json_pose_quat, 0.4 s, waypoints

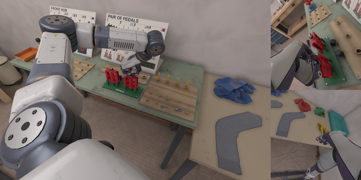R 426 -441 254, 0 0 -100, 100 0 0, 96, tips 15 -12 123, 21 106 124, 4 106 125, -13 107 122, -28 104 102. L 436 456 104, 0 0 -100, 53 -85 0, 4, tips 18 -32 106, 18 -60 108, 7 -43 70, -9 -40 62, -21 -39 56. Base. Head 47 46. Camera 105 59 534, 47 51 -72, 74 -68 0
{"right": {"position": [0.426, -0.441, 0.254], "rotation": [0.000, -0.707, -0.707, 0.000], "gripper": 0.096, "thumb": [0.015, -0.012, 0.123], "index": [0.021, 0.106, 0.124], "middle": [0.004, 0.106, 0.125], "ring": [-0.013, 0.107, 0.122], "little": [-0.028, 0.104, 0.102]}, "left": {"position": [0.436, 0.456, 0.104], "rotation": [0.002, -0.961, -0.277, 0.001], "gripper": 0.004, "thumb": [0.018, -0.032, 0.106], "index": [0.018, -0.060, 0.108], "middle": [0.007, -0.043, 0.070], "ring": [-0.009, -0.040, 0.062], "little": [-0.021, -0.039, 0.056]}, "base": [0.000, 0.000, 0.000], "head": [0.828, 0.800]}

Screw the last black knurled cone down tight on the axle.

{"right": {"position": [0.425, -0.440, 0.254]}, "left": {"position": [0.436, 0.458, 0.103], "rotation": [0.001, -0.992, 0.122, 0.000], "gripper": 0.000, "thumb": [0.021, -0.057, 0.091], "index": [0.023, -0.036, 0.092], "middle": [0.007, -0.043, 0.066], "ring": [-0.009, -0.040, 0.058], "little": [-0.021, -0.040, 0.053]}}
